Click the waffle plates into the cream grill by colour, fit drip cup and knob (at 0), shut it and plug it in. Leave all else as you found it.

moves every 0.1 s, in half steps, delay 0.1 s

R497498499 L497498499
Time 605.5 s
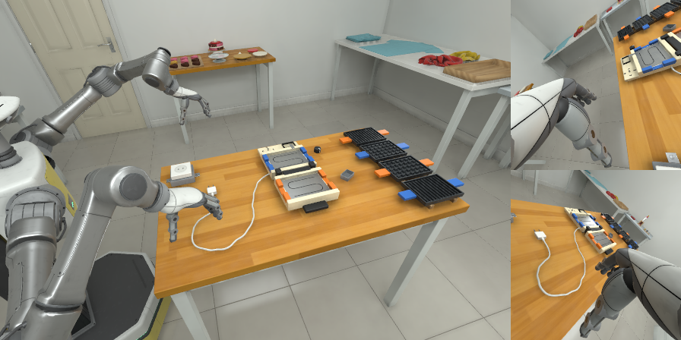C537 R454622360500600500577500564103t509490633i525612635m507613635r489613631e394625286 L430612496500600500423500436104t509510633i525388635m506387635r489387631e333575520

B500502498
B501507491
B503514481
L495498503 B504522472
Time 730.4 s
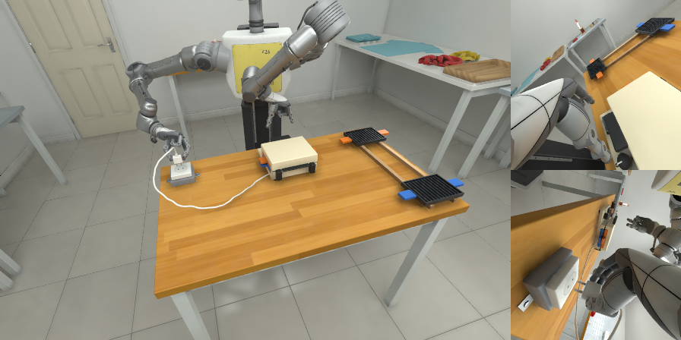C537 R411641466524540412596500527030t515528634i526574635m507574635r489547560e347586579 L521625501502600501405502468067t509506634i516393636m507453580r489457571e551524462

Rt500526491
R504502502496500498500t500527491
R503508501490500492500t500526491
R501514502489500490500t500526491i498486496e529580529
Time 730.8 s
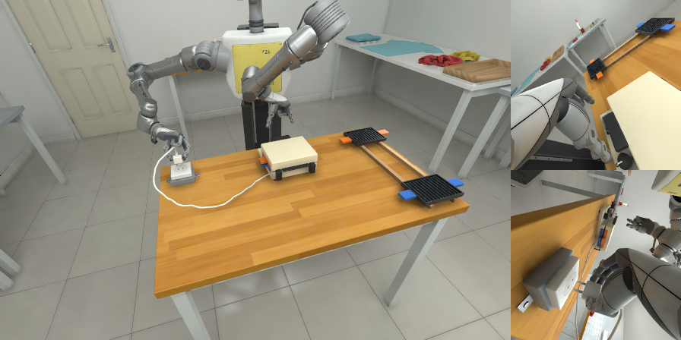C537 R411641466525538411596500527030t515528634i526574635m507575635r489547560e347588579 L521625501502600501405502468067t509506634i516393636m507453580r489457571e551524462

R502514503t500526491e527566521
R504512502t499523493i498488497m499489496
R503510501499500498500t498518495i499491498m500491497
R500508500t498518495
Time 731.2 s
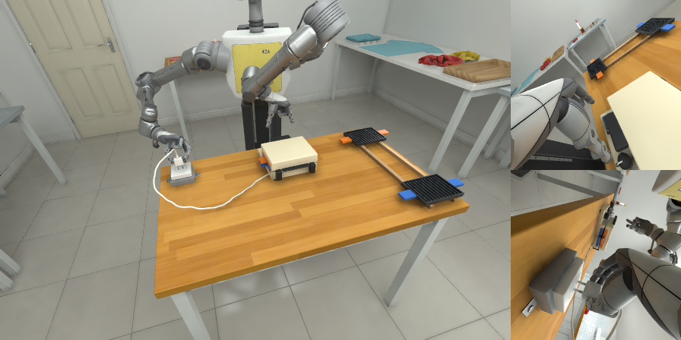C537 R411644466526534410596497527030t515528634i525574635m507574635r489547560e352600584 L521624501502600501405502468067t509506634i516393636m507453580r489457571e551524462

R501504502500500500500t498518495
Rt498518495
Rt498519495
Rt498519495
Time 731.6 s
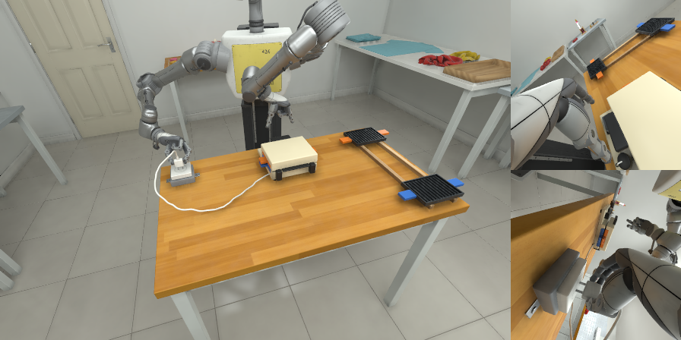C537 R411645466527534410596496527031t515527634i526574635m508575635r489547560e353602584 L521624501502600501405502468067t509506634i516393636m507453580r489457571e551524462

Rt498519495
Rt498519495
R504496502t498519495
Rt498519495
Rt498519495
Rt499519495
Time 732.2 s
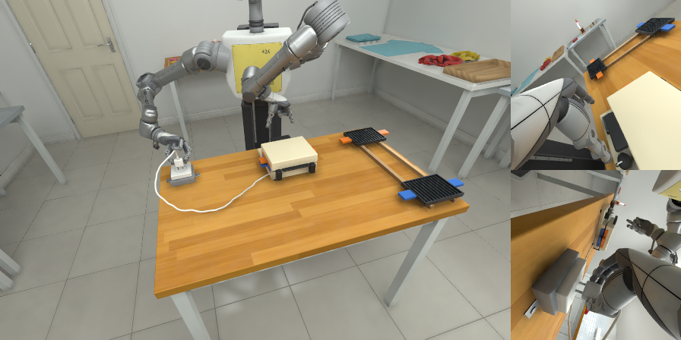C537 R411645466527534410596497527031t515527634i526574635m508574635r489547560e353601584 L521624501502600501405502468067t509506634i516393636m507453580r489457571e551524462

Rt499519495
Rt499523493i498489497m499489496
R501504502t502536486i498482494m498483493
R501510502t502540483i497480493m498481492
R504514502t502541483
R504516502t504545479i497478492m499479490
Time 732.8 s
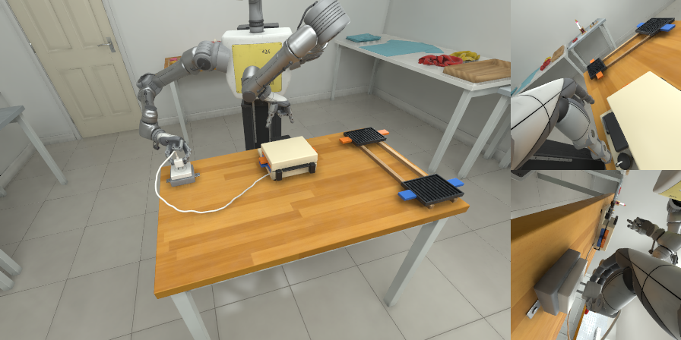C537 R411646466527534410596497527030t515527634i526573635m507574634r489547560e353602584 L521624501502600501405502468067t509506634i516393636m507453580r489457571e551524462

R504520502t505550475i497475491m499476489
R503518501t506554469i497472489m499474487
R504520502t506554469
R504522502t508555469m501475488
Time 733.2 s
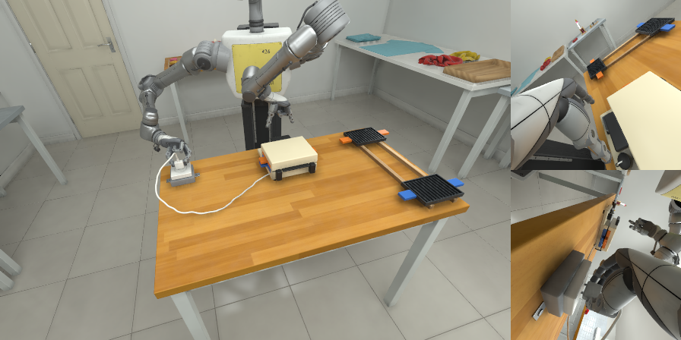C537 R411648466526533409596497527029t515527634i524573635m505573634r489547560e354605584 L521624501502600501405502468067t509506634i516393636m507453580r489457571e551524462

R503522501t508555469
R503518501t508555469
R502506503t508555469
R501498502t508555469e495492496
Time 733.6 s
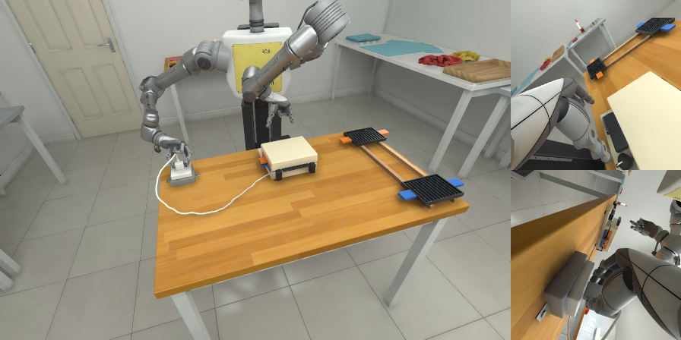C537 R411650466526533409596497527029t515527634i525572635m504573634r489547560e355606584 L521625501502600501405502468067t509506634i516393636m507453580r489457571e551525462

R501498502t508555469
R504498502t508554470
Rt508554470 L504498502
Rt508554470
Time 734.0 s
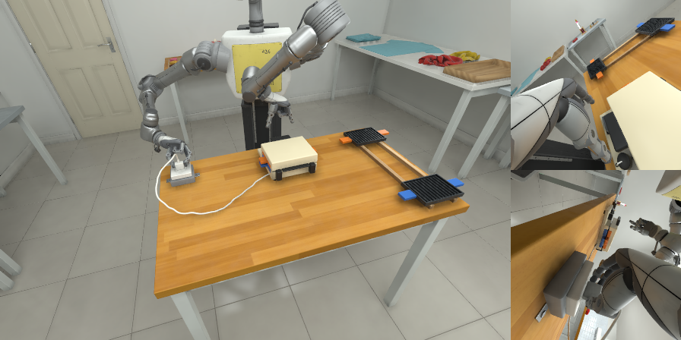C537 R411649466526534410596497527029t515527634i525572635m505573634r489547560e354604584 L521625501502600501405502468067t509506634i516393636m507453580r489457571e551524462

Rt508552472i497474490m501476489
R502496503t506546478i497478492m501479491
R502494503t505541483i497481494m500482493
Rt504537485i497483494m498484493
R502494503t504535487i498484495m498485494
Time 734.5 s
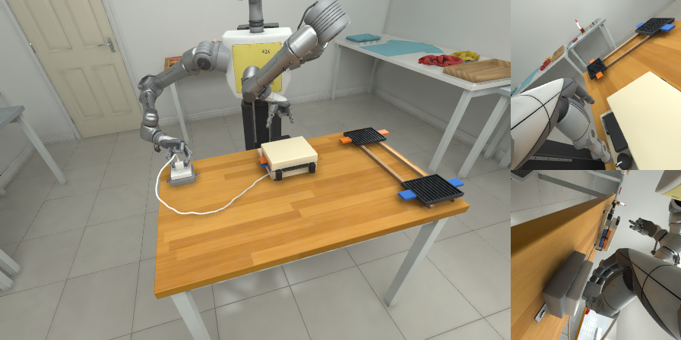C537 R411649466527534410596496527029t515527634i525572635m507573635r489547560e354604584 L521625500502600501405502468067t509506634i516393636m507453580r489457571e551524462

Rt504533488i498485495m499486494
Rt504531489
Rt503524493i499489497m500490496
Rt501508498i500496499m500496499
Rt500499500i500501500m499500500
Rm500501500
hold
